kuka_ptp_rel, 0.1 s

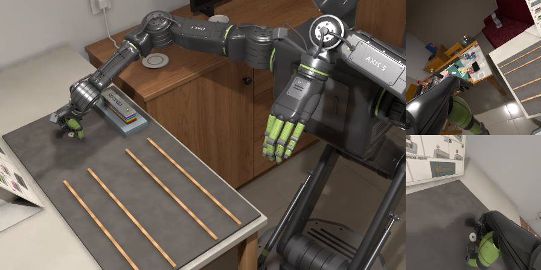R joints 92 75 -108 77 56 -79 100, 440 -639 847, -1 -1 -100, 1 -100 1, 17, tips 17 24 106, 17 70 107, 6 44 74, -10 40 66, -22 39 60. L joints 131 36 -79 115 98 -101 81, 366 91 1190, 0 0 -100, -100 0 0, 96, tips 15 12 123, 21 -106 124, 4 -106 125, -13 -107 122, -28 -104 102. Torso joints 363. Base. Camera 1082 577 1945, -53 -54 -65, -67 74 -6

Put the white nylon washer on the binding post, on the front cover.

R: PTP_REL {A1 -0.01, A2 -0.03, A3 -0.01, A4 -0.05, A5 0.02, A6 0.02, A7 -0.01}
R: GRIP(17.2)
